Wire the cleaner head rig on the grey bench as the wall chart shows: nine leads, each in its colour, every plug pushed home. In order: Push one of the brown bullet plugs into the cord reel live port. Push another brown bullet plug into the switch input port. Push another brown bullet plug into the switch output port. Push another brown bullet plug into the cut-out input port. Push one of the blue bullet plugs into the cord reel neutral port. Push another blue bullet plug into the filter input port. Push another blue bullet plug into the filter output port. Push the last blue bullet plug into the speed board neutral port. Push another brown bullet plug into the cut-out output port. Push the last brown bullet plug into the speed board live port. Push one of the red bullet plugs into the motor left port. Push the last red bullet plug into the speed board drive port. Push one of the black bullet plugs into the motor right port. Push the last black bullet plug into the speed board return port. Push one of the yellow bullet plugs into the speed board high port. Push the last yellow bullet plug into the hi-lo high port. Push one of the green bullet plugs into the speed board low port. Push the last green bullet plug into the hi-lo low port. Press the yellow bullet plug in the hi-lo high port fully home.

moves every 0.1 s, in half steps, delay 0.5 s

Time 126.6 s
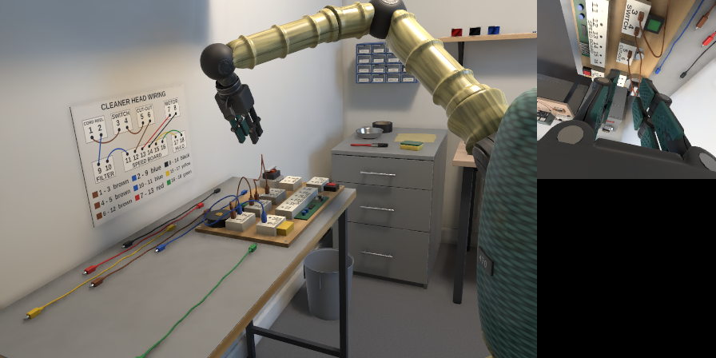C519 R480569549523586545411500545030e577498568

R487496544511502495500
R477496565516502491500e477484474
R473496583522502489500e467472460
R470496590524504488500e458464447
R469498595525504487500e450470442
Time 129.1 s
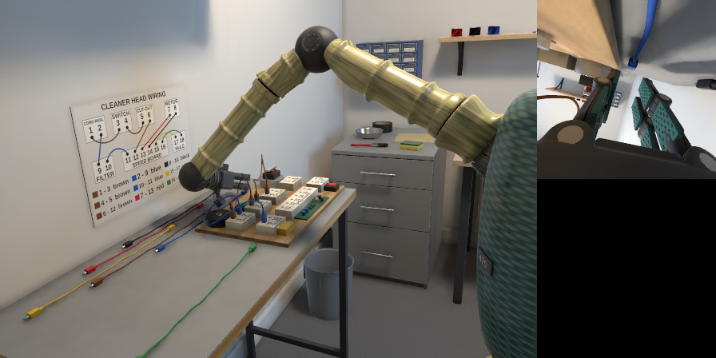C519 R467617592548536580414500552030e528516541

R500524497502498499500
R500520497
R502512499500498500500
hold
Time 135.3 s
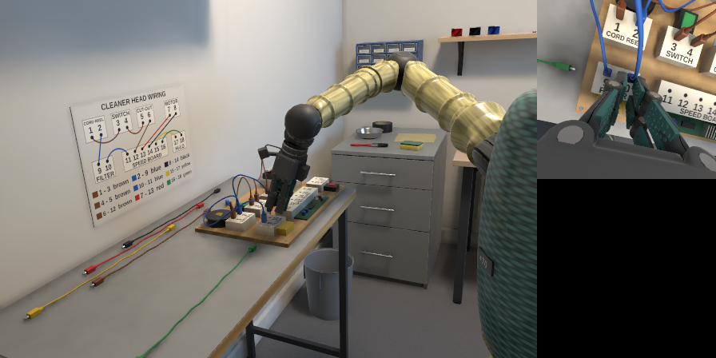C519 R497610517469593517545499589011e595537594

R500518500
hold
hold
R498506501
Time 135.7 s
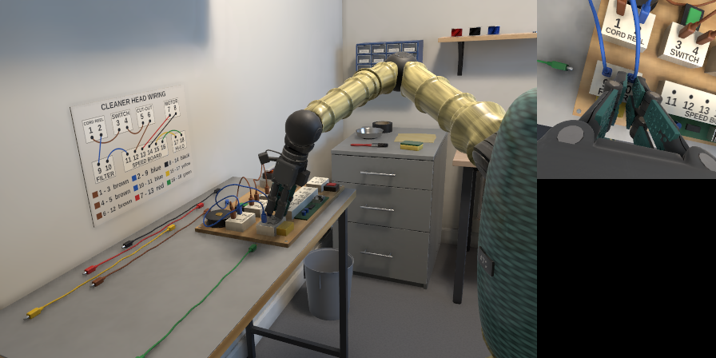C519 R497613517468593517545499589011e595538594

R498498501
R500496500
R500496500500500500500
hold
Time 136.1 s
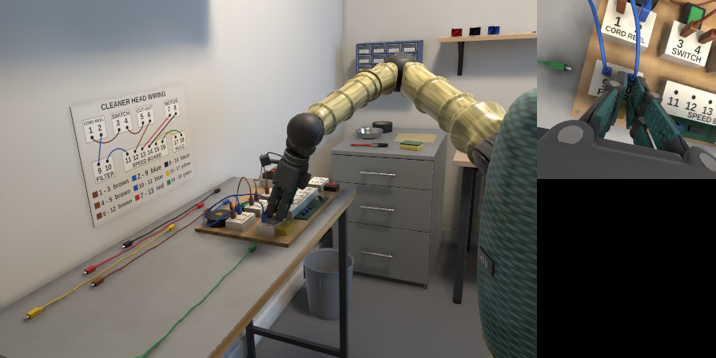C519 R497614517467593518545499589011e595538594

hold
R500498500501500502514
R500498500501500502510
hold
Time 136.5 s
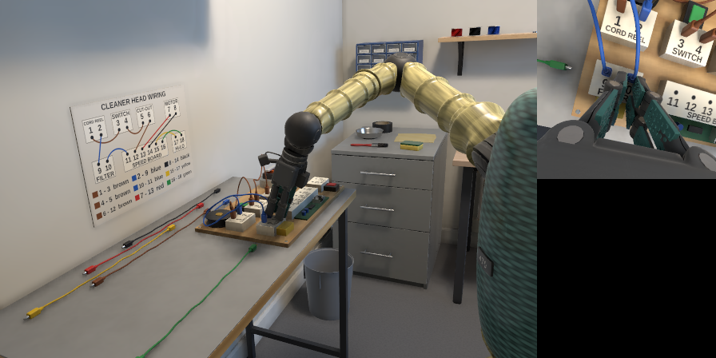C519 R497613517469593516545499589011e595538594

R500500497
hold
hold
hold
hold
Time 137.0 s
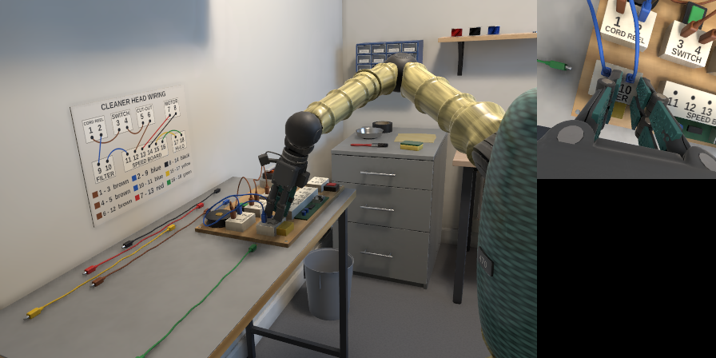C519 R497613517468593517545500589021e595538594

R507478495
R514454492500500500509e512496499
R519428489499502498500e516488498
R516410488498506494500e511474495
R508388490492514486500
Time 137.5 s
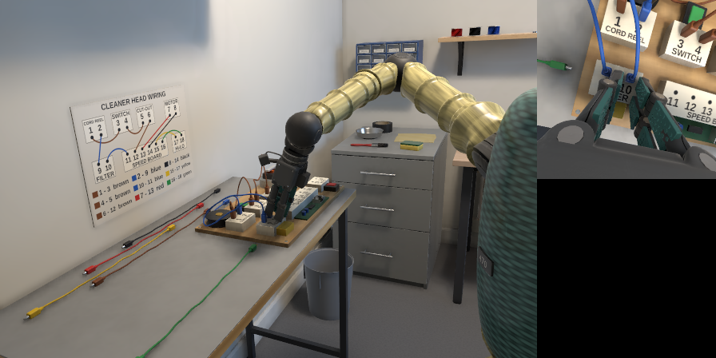C519 R497613517468593517545499589021e595538594

R500376493487524478500
R495380503482532471500
R491398521478536469500e487460482
R483432556474536470500
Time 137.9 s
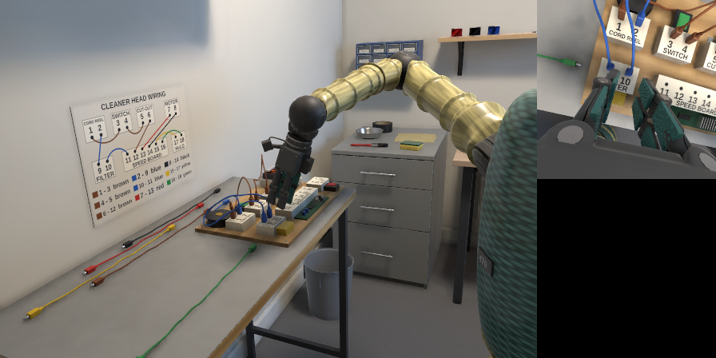C519 R500599515470594516547500588030e598535594

R481466587472536471500
R479484605470536475500
R479490613468536476500e511544519
R480492617469536477500e510544518
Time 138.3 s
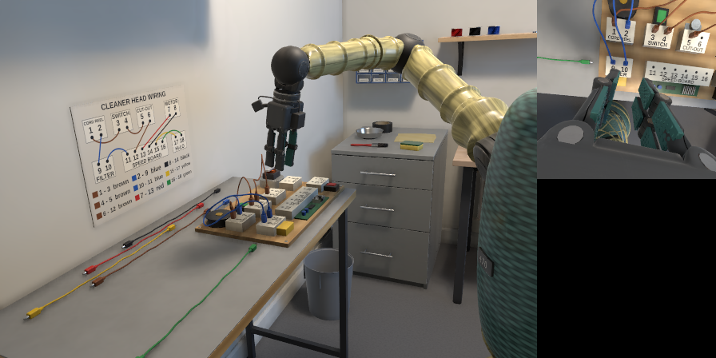C519 R500573516491599508565500576030e597523589

R479496620469536480500e508538514
R481496623467538484500e509536513
R481494626470538489500e508532511
R482498628481540494500e507528510
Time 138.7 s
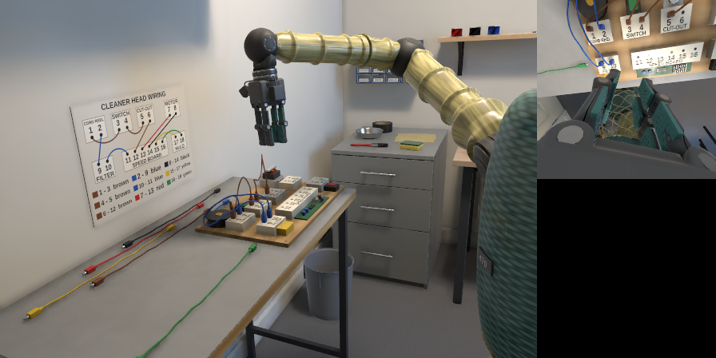C519 R495568538510598484583501556030e599530592

R482500628490540497500e507520507
R485502625497540500500e503512505
R485504621502540499500e501508502
R485504611503536500500e496504501
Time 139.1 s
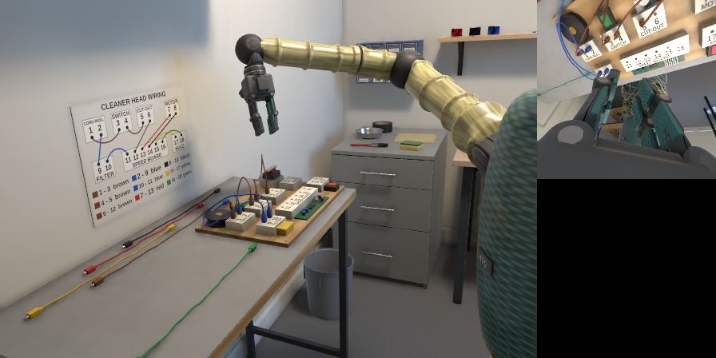C519 R491567565513589456595501531030e601538595

R485504596503532500500e492500499
R488502577504528499500e489500498
R491502560504524499500
R493500542504518499500
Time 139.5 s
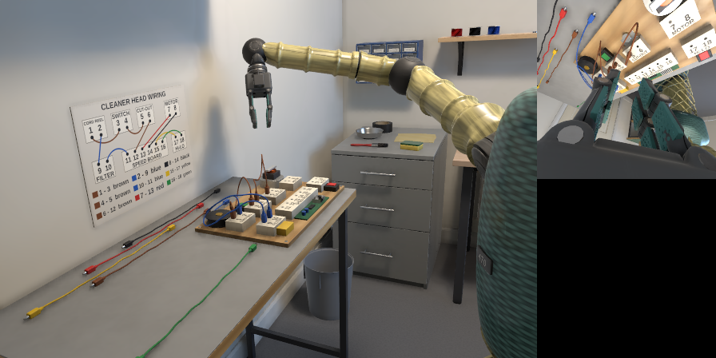C519 R488567594500586449600500500030e602541596

R494496523503512500500
R495494503504506502500
hold
hold
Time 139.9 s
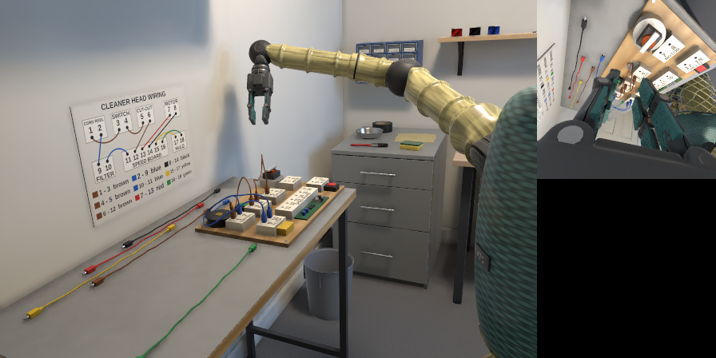C519 R485569615490586450598499479030e600541596

hold
hold
hold
hold
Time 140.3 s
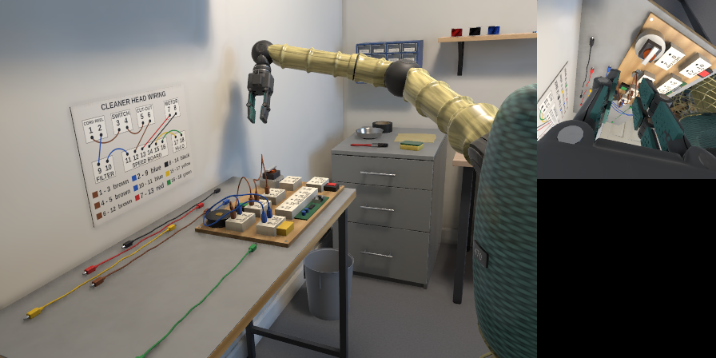C519 R484569620486586451596500473030e600540595

R501504494
hold
hold
hold
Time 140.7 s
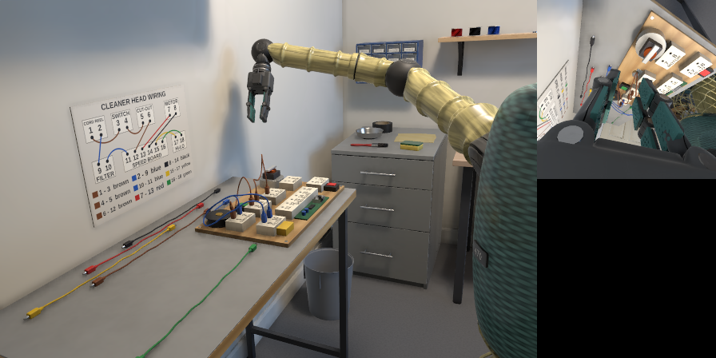C519 R484569619486587452596501473030e601540595

R501502487497488500500
R500502473494476499500
R500504458493464500500
R500502448490454500500
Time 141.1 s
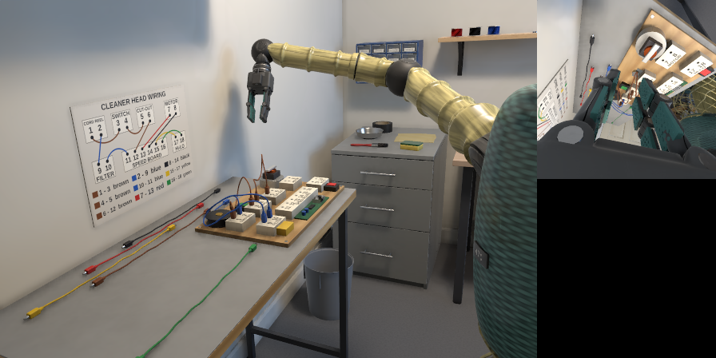C519 R484569618486587452596501473030e601540596

R500500444488450501500
R499502442489448498500
R505502445490452497500
R508502445490456497500e457486484
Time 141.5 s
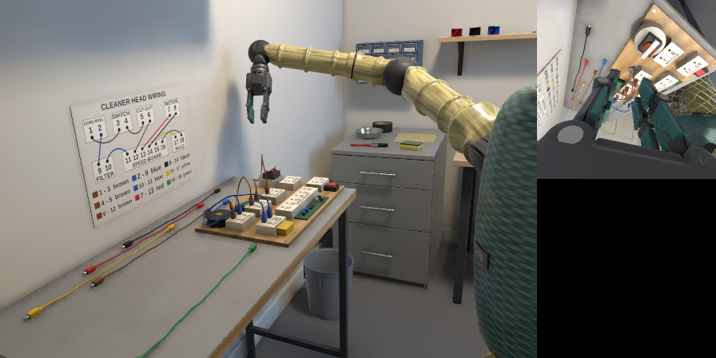C519 R484569613495585448599500490030e597538594

R512502448492458496500e459452470
R514502446491458494500e455422453
R515500448491456494500e449412441
R513500449494456495500e439412430
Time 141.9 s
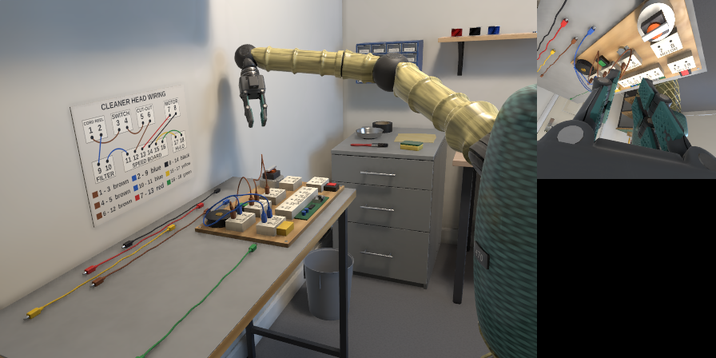C519 R484569601516581443596500528030e588534591

R509500450495456493500e429418420
R504500453495456493500e419430413
R501504456494454492500e414442409
R497506458494454492500e417458409
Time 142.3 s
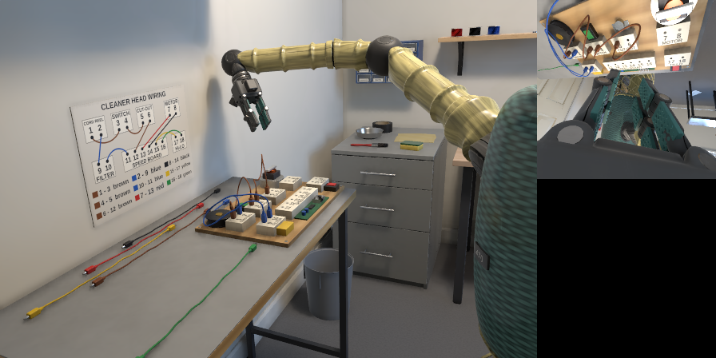C519 R487569590538576446582500558030e580517581

R492506457494450492500e420468410
R490510461495446489500e430476417
R485512464496446488500e440482425
R477506457498446490500e442482414
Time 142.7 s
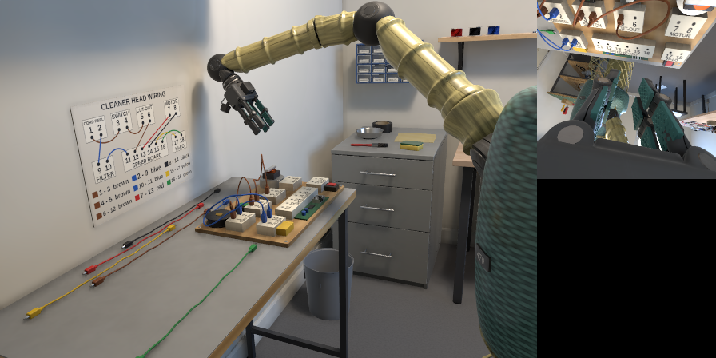C519 R489569578557571459558500581030e565497560

R464498452500446490500e429480386
R453500457502446489500e420486368
R443514474502444489500e417504368
R439528497502444489500e429520396
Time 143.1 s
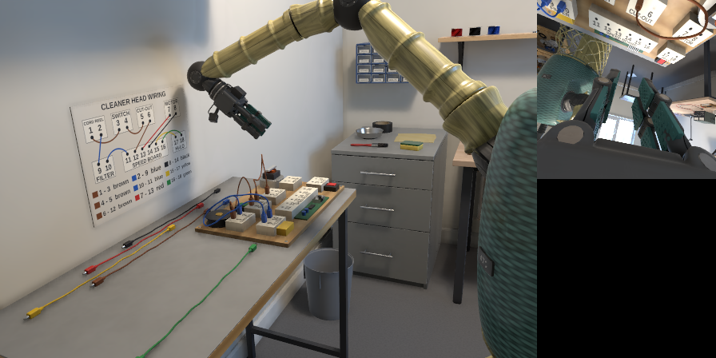C519 R486570569574565483522500597030e550491541

R442542511505446489500e448528436
R445548519506446491500e461528462
R446552521506444491500
R446558521507444493500
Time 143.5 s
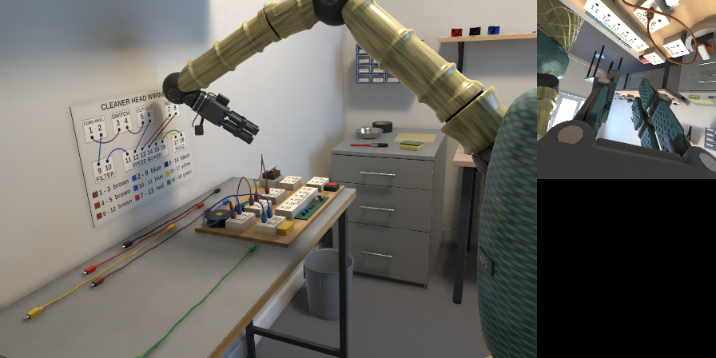C519 R476571560580558515481500598030e533489514

R446566521510446493500
R455576519511452492500
R472590512511468492500e465546481
R487598506510484493500e461558490
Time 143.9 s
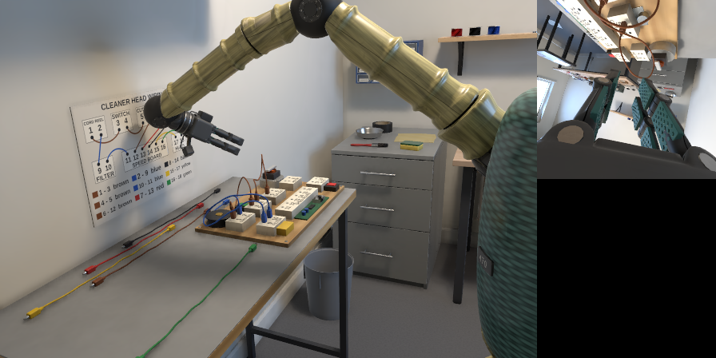C519 R464581564572550549444501583030e523495503

R499592508e469552497
R506576508503498500500e476542504
R509552509e487528509
R507536507
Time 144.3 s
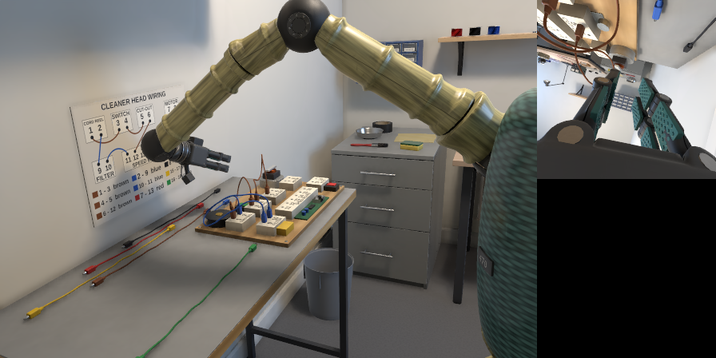C519 R454598568555540573420501560030e515504497

R505516504
R503504500
hold
hold
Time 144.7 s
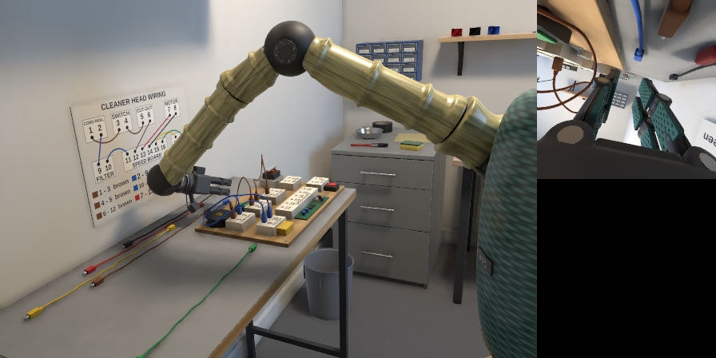C519 R454615570554537576418500558030e509514497

hold
hold
R501498502
R500498503
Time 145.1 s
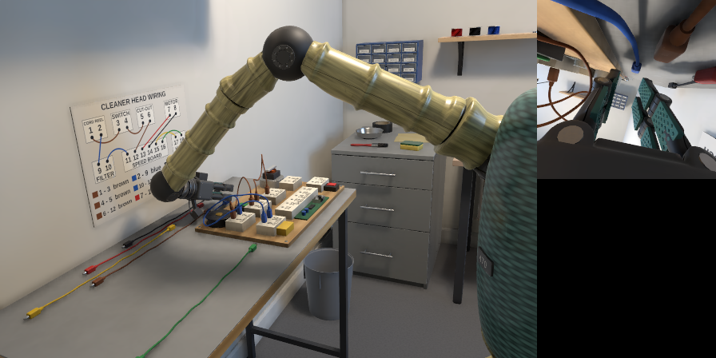C519 R455617570554537576418500558030e509515498

R500498503
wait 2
R499508498505502497493
R497518500510504493500
R496524498510504493500
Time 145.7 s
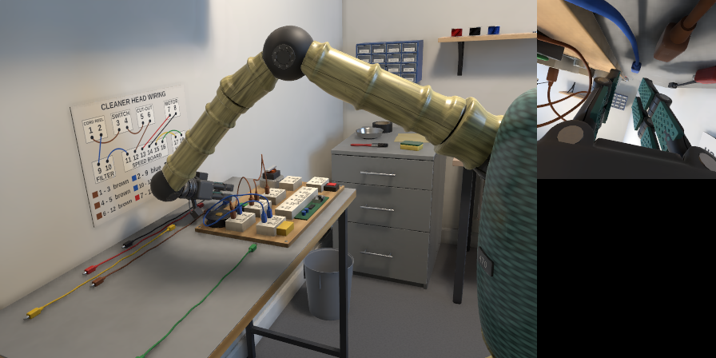C519 R455617571554537576418500558030e509515498

R499522498507504495500
R500512497
hold
hold
